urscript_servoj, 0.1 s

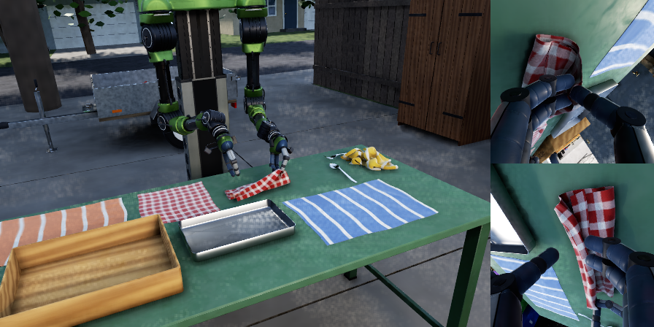R joints -20 -5 113 -23 -47 -141, 556 -75 95, 41 17 -90, -91 16 -38, 29, tips 0 -24 146, 12 22 147, -12 22 147. L joints -14 -16 105 -66 -15 -88, 555 119 58, 69 -27 -67, 72 33 61, 0, tips 0 6 142, 12 -6 144, -12 -6 144. Torso joints 638. Base. Camera 1787 -504 673, -86 33 -39, 38 93 -5
servoj([-0.3571, -0.0916, 1.9654, -0.4057, -0.8227, -2.4627]) # right
rq_move(197) # right
set_thumb([0.000, -0.024, 0.146]) # right
set_index([0.012, 0.022, 0.147]) # right
set_middle([-0.012, 0.022, 0.147]) # right
servoj([-0.2379, -0.2741, 1.8290, -1.1578, -0.2633, -1.5275]) # left
rq_move(255) # left
set_thumb([0.000, 0.006, 0.142]) # left
set_index([0.012, -0.006, 0.144]) # left
set_middle([-0.012, -0.006, 0.144]) # left
set_torso([0.638])
set_base([0.000, 0.000, 0.0000])

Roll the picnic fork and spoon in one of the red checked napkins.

servoj([-0.3644, 0.0669, 1.9022, -0.2714, -1.0831, -2.6577]) # right
rq_move(191) # right
set_thumb([0.000, -0.025, 0.146]) # right
set_index([0.012, 0.023, 0.147]) # right
set_middle([-0.012, 0.023, 0.147]) # right
set_thumb([0.000, 0.000, 0.139]) # left
set_index([0.012, -0.001, 0.142]) # left
set_middle([-0.012, -0.001, 0.142]) # left
set_base([0.000, 0.000, -0.0001])
